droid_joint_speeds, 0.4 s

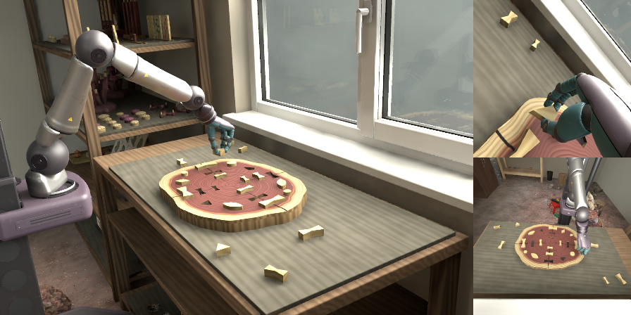R joints 34 32 36 96 -11 21 -16, 618 -15 96, 1 0 -100, 96 27 1, 18, tips 15 31 124, 24 63 125, 6 64 125, -10 42 56, -22 42 51. Torso joints 516. Base. Camera -97 -1412 582, 46 83 -31, 86 -50 -6

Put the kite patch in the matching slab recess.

[0.06, 0.18, -0.20, -0.32, -0.10, 0.07, 0.20, 0.97, 0.000, 0.000, 0.000, 0.000, 0.000, 0.000, 0.000, 0.000, 0.000, 0.000, 0.000, 0.000, 0.000, 0.000, 0.000, -0.001, 0.000, 0.000, 0.000]
